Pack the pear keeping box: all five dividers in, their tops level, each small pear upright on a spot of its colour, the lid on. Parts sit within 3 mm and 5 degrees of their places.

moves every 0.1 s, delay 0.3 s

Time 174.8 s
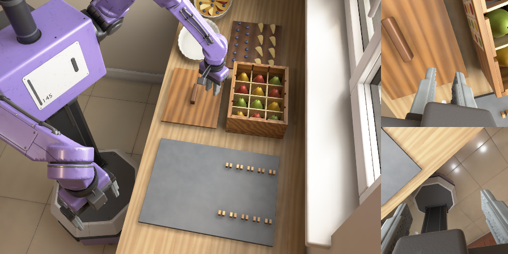C557 R446707335500600500434500424094e375646379 L517773474500600500582500443024e466650474

L481503500500485500500
hold
hold
hold
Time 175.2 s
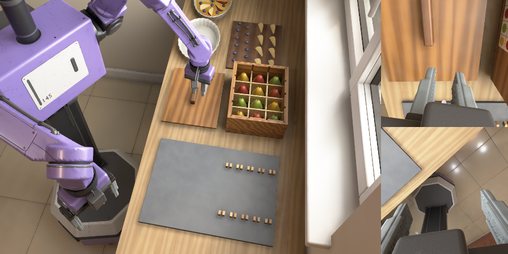C557 R446707335500600500434500424094e375646379 L507774474501600500594499466024e461649471

hold
B500500501
B500500511
B500500528
R501500501 B500500542
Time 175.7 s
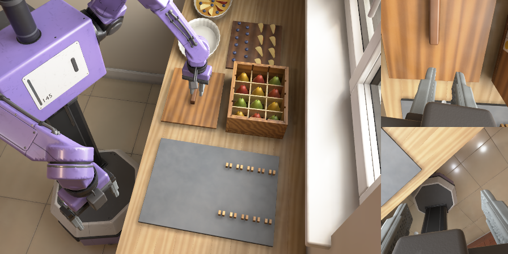C557 R446707335500600500435500424094e375646379 L505774474500600500595500470024e460648471

R503499503 L501501502 B500500544
B500500534
R500500500 B500500516
R497501497 L499499498
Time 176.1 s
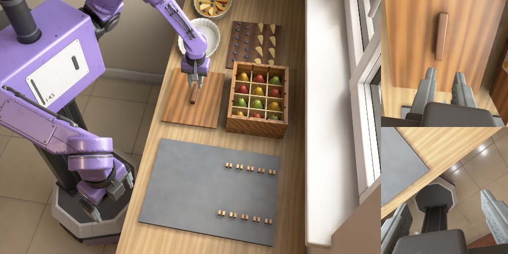C557 R457707341500600500441500419094e381646379 L504774485500600500598500478024e460648476

hold
hold
hold
hold
